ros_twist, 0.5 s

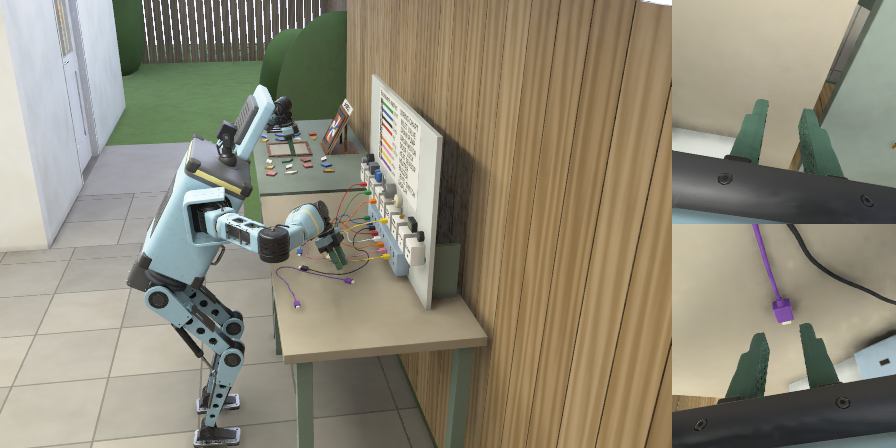R 510 -323 68, 40 -29 -87, 59 81 0, 30. L 404 445 253, 20 0 -98, 0 100 0, 30. Base. Camera 185 -2397 1160, 13 90 -41, 99 -14 0

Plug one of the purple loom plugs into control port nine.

right_twist: {linear: {x: 0.032, y: -0.024, z: -0.092}, angular: {x: 0.00, y: 0.00, z: 0.03}}
right_gripper: {position: 0.030}
left_twist: {linear: {x: 0.000, y: 0.000, z: 0.000}, angular: {x: 0.00, y: 0.00, z: 0.00}}
left_gripper: {position: 0.030}
cmd_vel: {linear: {x: 0.000, y: 0.000}, angular: {z: 0.000}}
